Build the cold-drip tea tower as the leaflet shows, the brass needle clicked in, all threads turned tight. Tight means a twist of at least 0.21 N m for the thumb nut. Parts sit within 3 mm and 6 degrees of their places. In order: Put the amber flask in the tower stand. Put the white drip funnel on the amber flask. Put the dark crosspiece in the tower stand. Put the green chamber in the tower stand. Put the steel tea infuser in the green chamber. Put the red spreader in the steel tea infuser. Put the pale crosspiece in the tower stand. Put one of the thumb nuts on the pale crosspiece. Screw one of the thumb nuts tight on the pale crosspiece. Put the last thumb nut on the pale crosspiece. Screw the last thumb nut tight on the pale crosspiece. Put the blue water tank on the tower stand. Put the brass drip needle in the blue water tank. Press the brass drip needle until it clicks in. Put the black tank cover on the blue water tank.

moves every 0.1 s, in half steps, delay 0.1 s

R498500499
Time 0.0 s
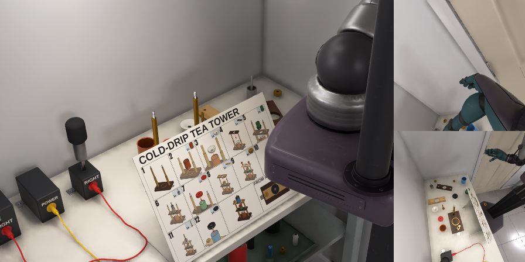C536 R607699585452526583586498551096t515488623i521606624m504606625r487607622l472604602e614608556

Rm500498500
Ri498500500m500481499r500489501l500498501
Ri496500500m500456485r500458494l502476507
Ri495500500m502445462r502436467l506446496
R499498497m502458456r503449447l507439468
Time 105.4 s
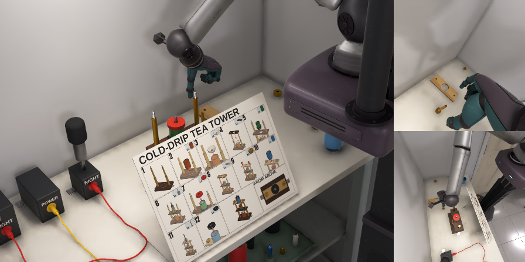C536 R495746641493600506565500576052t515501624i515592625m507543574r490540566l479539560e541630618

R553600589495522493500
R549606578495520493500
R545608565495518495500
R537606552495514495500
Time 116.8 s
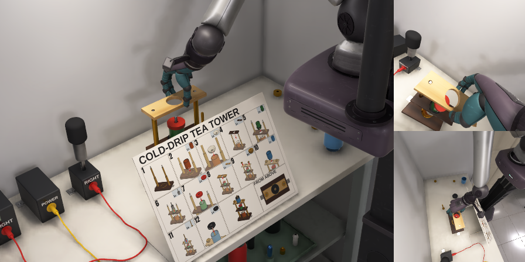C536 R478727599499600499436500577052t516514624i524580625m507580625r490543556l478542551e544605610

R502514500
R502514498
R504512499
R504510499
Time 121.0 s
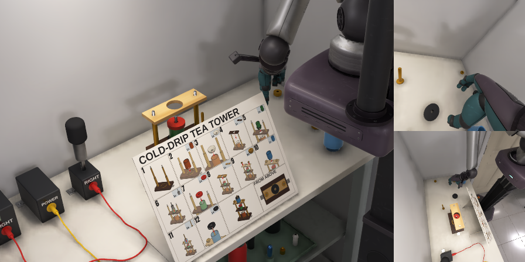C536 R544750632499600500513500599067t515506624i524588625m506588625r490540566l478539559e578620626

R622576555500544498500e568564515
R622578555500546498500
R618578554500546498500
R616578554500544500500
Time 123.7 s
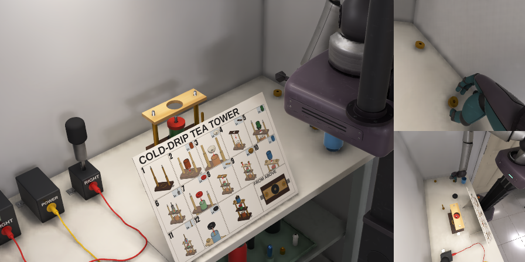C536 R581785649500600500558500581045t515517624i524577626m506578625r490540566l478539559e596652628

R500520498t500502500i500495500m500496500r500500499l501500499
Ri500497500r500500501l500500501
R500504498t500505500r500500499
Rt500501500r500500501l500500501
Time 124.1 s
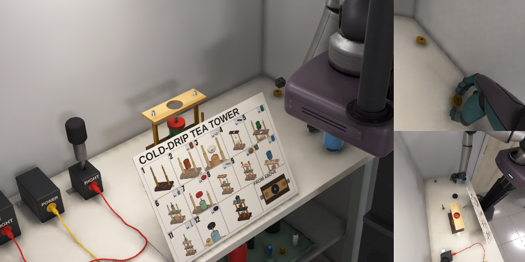C536 R581789649500600500558500581041t515519624i524574626m506574625r490540565l479539559e595654628

hold
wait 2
Rt500505500i500495500m500495500
R503498496
Ri500495500m500495500
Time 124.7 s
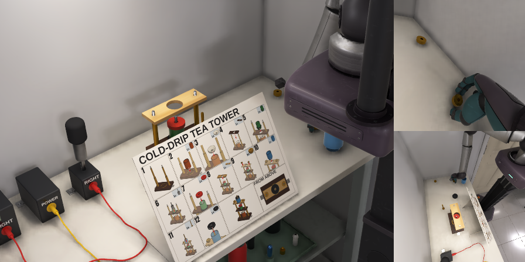C536 R581789649500600500558500581035t515522624i524571626m506572625r490540566l479539560e595654628

Rt500504500i500494500m500495500
Rt500504500i500495500m500495500
Rt500504500i500494500m500495500
Rt500504500i500494500m500495500
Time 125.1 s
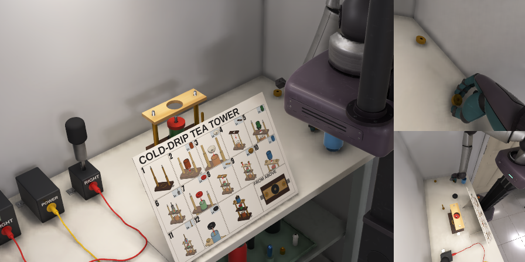C536 R582789649500600500558500581024t515526624i524565626m506565625r490540566l479539560e595654628

Rt500499500i500499500m500495500
Rt500502499i500498499m500499499
Rt500508498i499496499m500498499r500500499l500500499
Rt501514497i499493498m500497498r500500497l500500497
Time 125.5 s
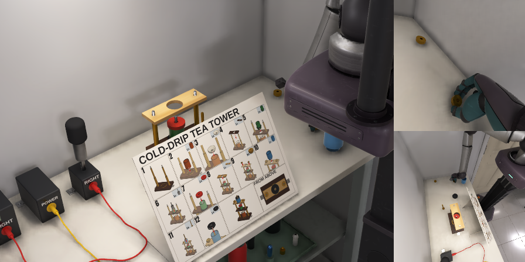C536 R582789649500600500558500581023t515526625i524563626m506563625r490540566l479539560e595654628

Rt501512497i499494498l501500497
Ri499493498m500496498r500500497
Rt501511497m500495498r500500497l501501498
Rl500500498
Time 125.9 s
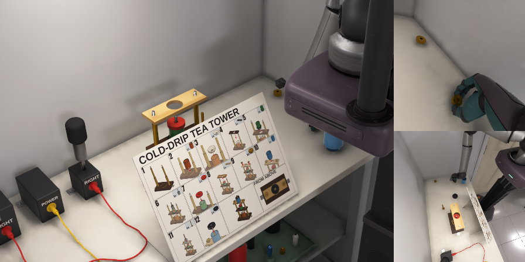C536 R582789649500600500558500581020t515528624i524563626m506563625r490540563l479539557e595654628

Rt501512497r500500497l500500498
Rr500500497l500500498
Rl500501498
Rr500501497l500501498
hold
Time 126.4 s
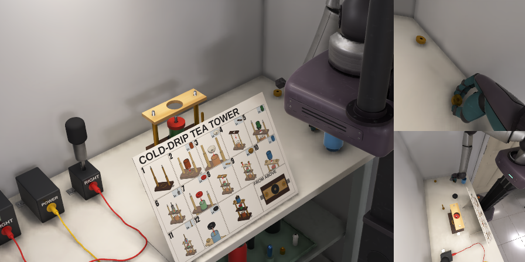C536 R582789649500600500558500581020t515528624i524563626m506563625r491540558l479540553e595654628

hold
Rt502512498r499501499l500501499
hold
hold
Rt502512497r500502499
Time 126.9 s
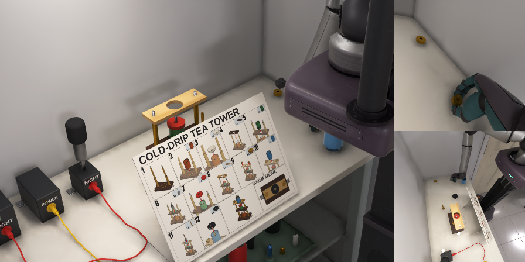C536 R582789649500600500558500581020t515528625i524563626m506563625r490542556l478541552e595654628

hold
hold
R500482498
R498464498
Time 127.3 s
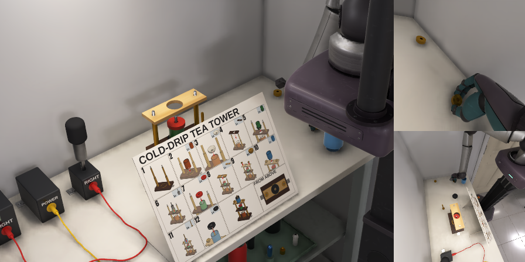C536 R582789649500600500558500581020t516528625i524563626m506563625r490543556l478541551e595654628

R491444492502496500500e508454501
R480434486502492500500
R462426475500482500500
R443422465500474500500t501514496i499491497
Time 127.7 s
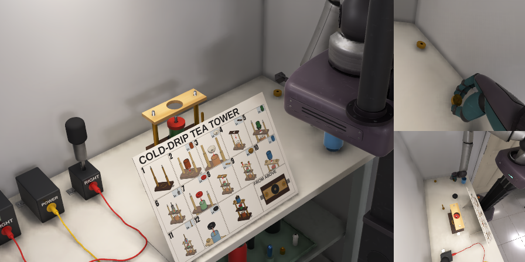C536 R580781648500600500556500583020t516528625i524563626m506563625r490543556l478541551e596646628

R423416455500464500500t501515496m500494498
R410414447500458500500e462428499
R401412441500454500500i498491497e458430496
R399414439500450500500
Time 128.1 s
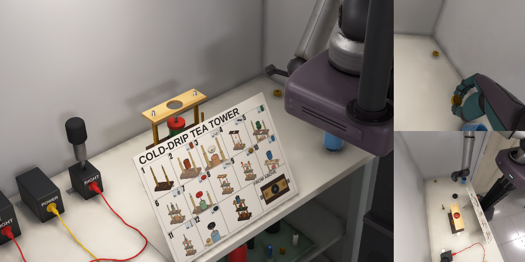C536 R568768642500600500540500592020t515528625i525563626m507563625r490543556l478541551e590634628

R395416438500450500500
R395418438500450500500
R393418438500450500500e444432484
R395420438500450500500
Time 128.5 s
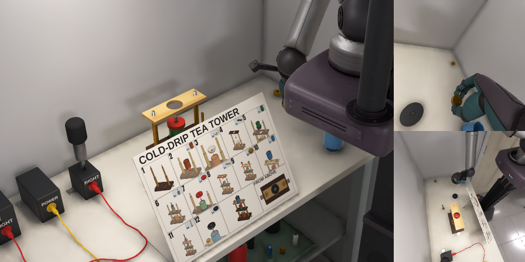C536 R551755632500600500514499599020t515528625i524563626m507563625r490543556l478541551e581623627

R396420436500450500500
R396420436500448502500
R394422436500448502500e445428466
R394422436500448500500e450428462
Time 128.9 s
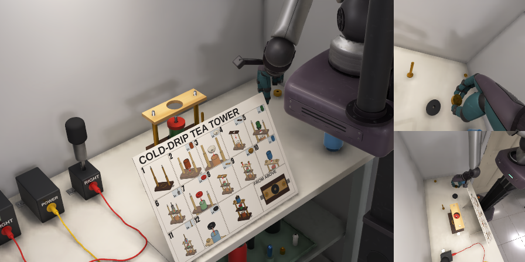C536 R535742623500600501486499599020t515528625i524563626m507563625r490543556l478541551e572612622

R394424434500450500500
R394424434500450500500
R394426434500450500500
R392428434500450500500
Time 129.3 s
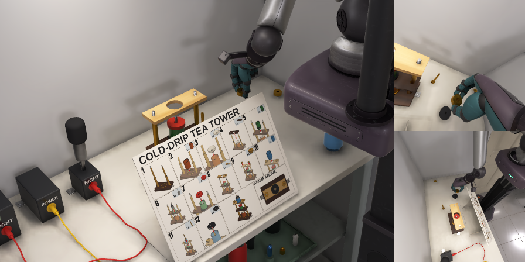C536 R518730613500600501459499591020t515528625i524563626m507563625r490543556l478541551e563601615

R388434435500450502500e457440445
R384438434500450502500e459450448
R382444436500450502500e458458452
R377448437500450500500e454466451
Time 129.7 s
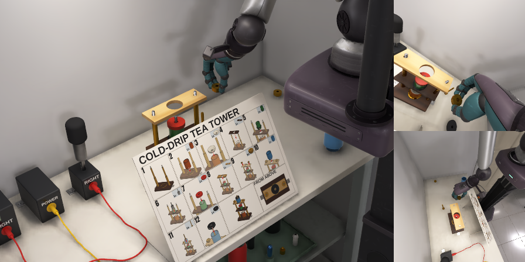C536 R500720603500600501436499577020t515528625i524563626m507562625r490543556l478541551e556592606

R375456439500450500500
R375462440500450500500
R380470445500452500500t502513496i499492498m499496498
R391478450500458500500t502514496m499495498
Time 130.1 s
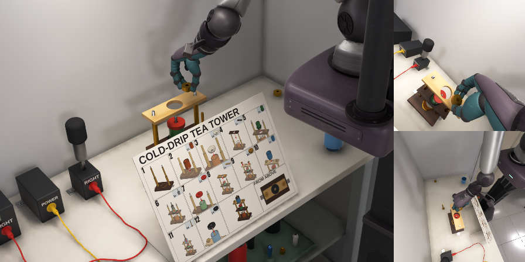C536 R480714593500600501418500557020t515528625i524563626m507563625r490543556l478541551e548588599

R408488459500464502500t502515496i498491498
R427498466500472502500t501512497i498491498
R449516477500480502500t501511497i498492498m500496499e465528504
R468532484500486500500t501510497e470540517
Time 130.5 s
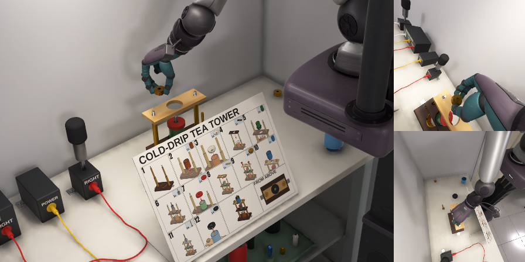C536 R465712587500600501408500540020t516528624i524563626m506563625r490543556l478541551e540589595

R485540493
R494542497
R500534498
R502524498
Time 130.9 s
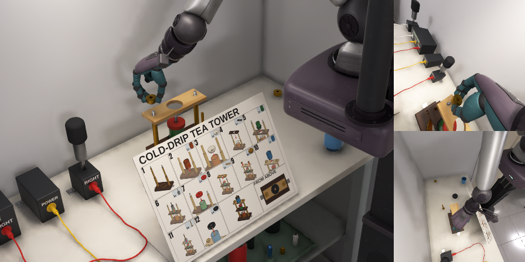C536 R462718585500600501407500536020t516528624i524563626m506563625r490543556l478541551e537596599

hold
R504506501
hold
hold
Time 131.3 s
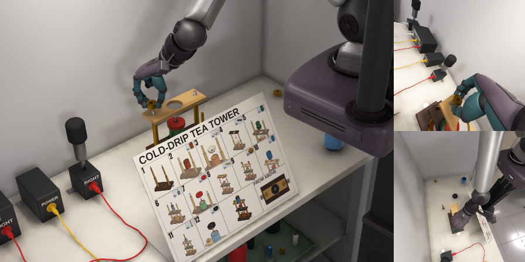C536 R462721585500600501407500536020t516528624i524563626m506563625r490543556l478541551e536598600

hold
R502498500
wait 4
R506498501
hold
hold
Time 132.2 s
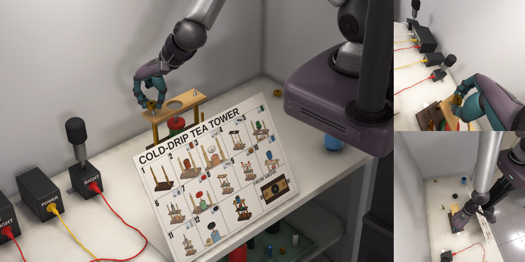C536 R462721585500600501407500536020t516528624i524563626m506563625r490543556l478541551e536598600

hold
hold
R504500501t500510498m500497499
R506504501
R508510501498500502500
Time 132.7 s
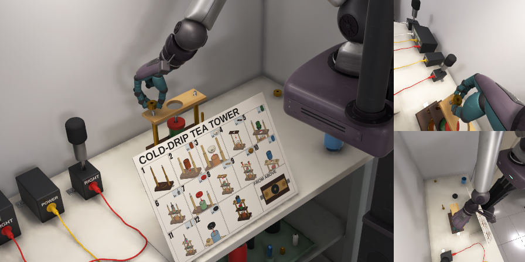C536 R462721585500600501407500536020t515528624i524563626m506563625r490543556l478541551e536598600

R508512501
R506514501
R504514501500500500500
R502514498
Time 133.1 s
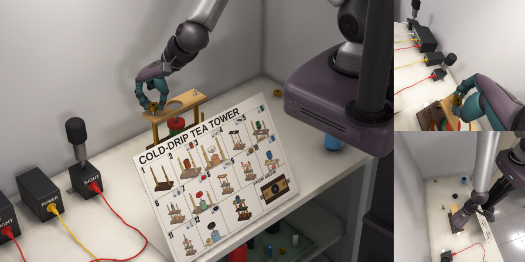C536 R463723586500600500407500536020t515527624i524563626m506563625r490543556l478541551e537601602

R502514498
R502498500t501513497m500496499
hold
Rt502514497
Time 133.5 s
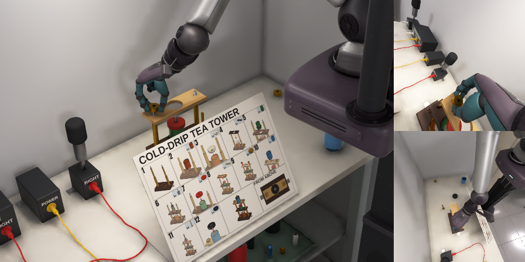C536 R463724586500600500407500536020t514527624i524562626m506562625r490543556l478541551e536601602

Rm500496498
hold
hold
R504492499
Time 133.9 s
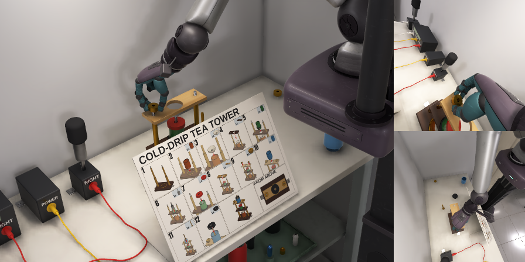C536 R463724586500600500407500536020t514528625i524563626m506563625r490543556l478541551e536601602

R504488499
Rt502510497
hold
Rm500497498
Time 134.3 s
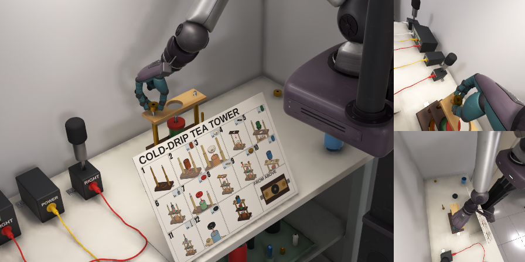C536 R463723586500600500407500536020t515528624i524563626m506563625r490543556l478541551e537599601

Rm500497499
hold
hold
hold
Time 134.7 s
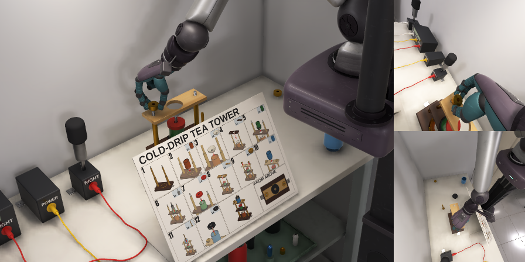C536 R463723586500600500407500536020t515528624i524563626m506563625r490543556l478541551e537599601

R500498498
R498500498
R498504498
Rt501512497i499492497
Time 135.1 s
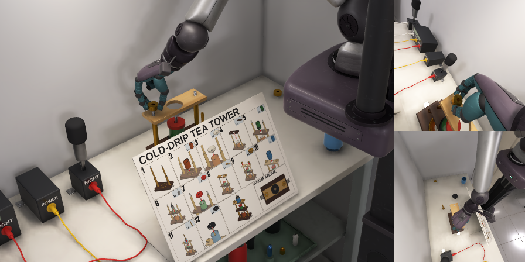C536 R462723585500600500407500536020t515528624i524563626m506563625r490543556l478541551e536600601

R500504500m500496498
hold
R502500498t502513497
R505500497
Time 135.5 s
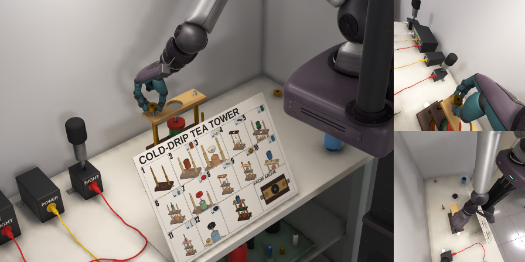C536 R462724585500600500407500536020t515528624i524563626m506563625r490543556l478541551e536600601

R507500497
hold
R508498503
R505498505
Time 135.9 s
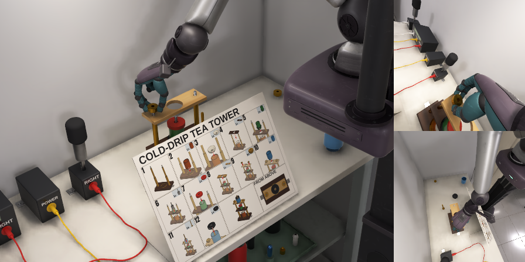C536 R462724585500600500407500536020t515528624i524563626m506563625r490543556l478541551e536601601

R503500505
R499500504
R498500500
R498502498
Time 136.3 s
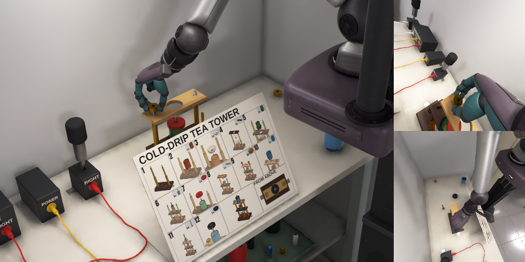C536 R462724586500600500407500536020t515528624i524563626m506563625r490543556l478541551e536601602

R503504496
R504508499
R504512499t502511498m500497500
Rt502510498
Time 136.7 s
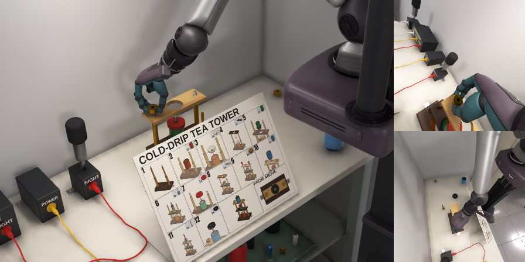C536 R462725585500600500407500536020t515528624i524563626m506563625r490543556l478541551e535602602

R504506499m500497499
hold
Rt502512497m500496498
Rt502513496i498491497m500495498
Rt502515496i498490497m500494498
Rt502514496
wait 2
R502502498500530500500t503518495i498488496m500492497e485506493
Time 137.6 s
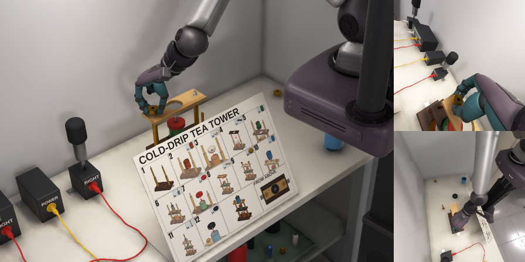C536 R462726585500600500407500536020t515528624i524563626m506563625r490543556l478541551e535603602

R502500498500558500500t503519494i498487496
R502500498500582500500
R502500498500592500500t503520494
R502500498500596500500e447524466
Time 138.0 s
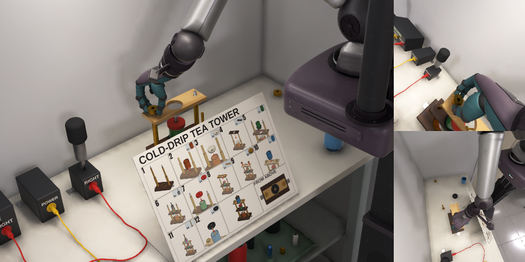C536 R462726586500600500425500566019t514528624i524562626m506562625r490543556l478541551e530604598

R502500498500598500500
R504500499500598500500
R504500499502592500500
R505500497502568500500
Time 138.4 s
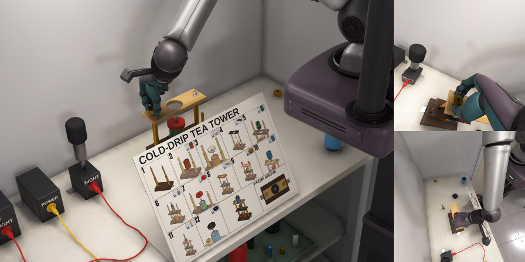C536 R462726585499600500467500595019t514528624i524562626m506562625r490543556l478541551e522608594

hold
Rt505520494
hold
hold
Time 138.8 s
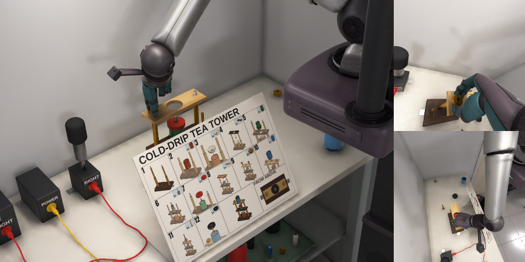C536 R462726585499600500484500599019t515528624i524563626m506562625r490543556l478541551e520610592

R502500498
Rt503515496i498490497m500494498
Rt501505499i499497499m500498499
R502498500500496500500t500499500i500501500m500501500
R502498500500490500500t500497500i500503500m500503500
R502498500500480500500t500495500i500504500m500505500
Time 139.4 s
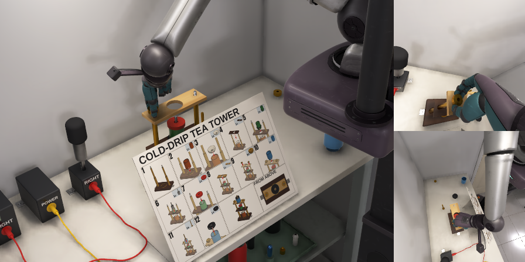C536 R462726585500600500483500599022t515527624i524565626m506564625r490543556l478541551e520609592

R502498500500470500500t500484500i500517499m500517500r500498504l500499502
R502496500500458500500t500488500i500515499r500499503l501498506
R504496501500448500500t500492500i500510499m500510500r500498507
R502496502500442500500i500502500m500502500r500500504l500499502e530484524
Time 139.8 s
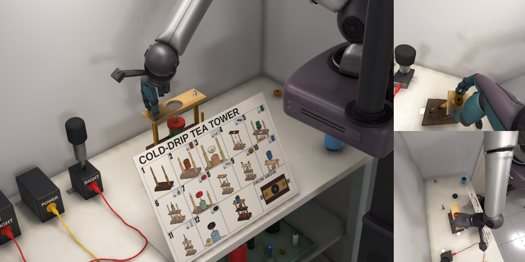C536 R462726585500600500467500594050t515514624i524580625m506579625r490542559l479540555e522607593

R496500511500454500500i500499500r500500504l500500502
R486500520r500500502l500500502
R472500519r500500502
R459498513l500500502
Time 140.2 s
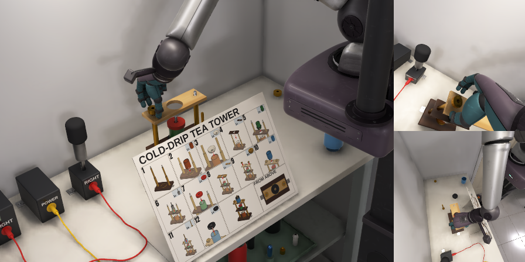C536 R461726587500600500446500584051t515514624i524579625m506580626r490541564l478539558e525606596

R458498519r500499501
R462498532t501503500r500499501
R483498548t501505500r500499501
R507498552t500506500l501500500
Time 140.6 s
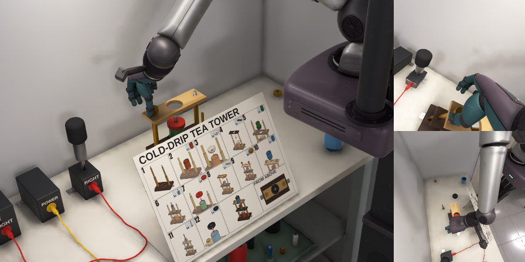C536 R454726590500600500445500584055t516510624i524579625m506580626r490540565l478539560e524608596

R533498543t498507500
R550498527t494506500
R557500498t490502500
R550502471t490496500
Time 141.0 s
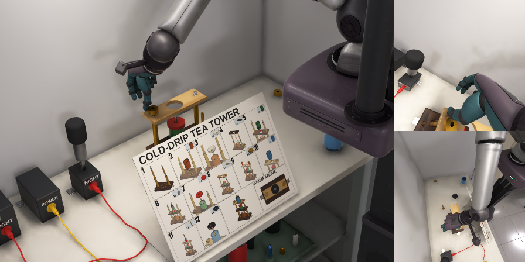C536 R457725596500600500446500584042t520522624i524579625m506580626r490540566l479539560e528606598

R527502452t493492500
R502502445t497490500
R475500457t500490500
R458498474t504493500e475520489
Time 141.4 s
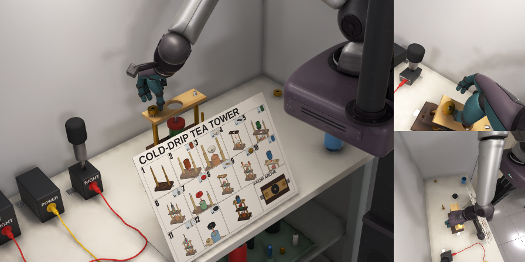C536 R461726591500600500445500584049t508516624i524579625m506580626r490540566l479539560e526606596

R453498500t507496501
R459498525t509501501
R482498543t508506501
R505498552t505509500
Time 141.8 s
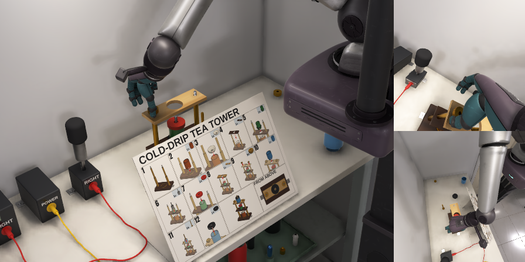C536 R454726590500600500445500584060t515504624i524579625m506580626r490540566l479539560e524609596

R533498543t501511500
R550498527t496511500
R557500502t492508500
R553502475t487501500
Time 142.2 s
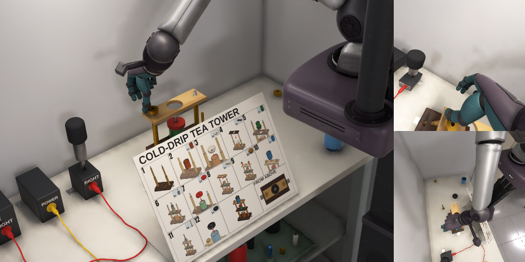C536 R457726596500600500446499584043t527522624i524579625m506580626r490540566l479539560e528606599

R531504453t487493501
R504502444t490488501
R474500453t496486501
R457500470t501488501
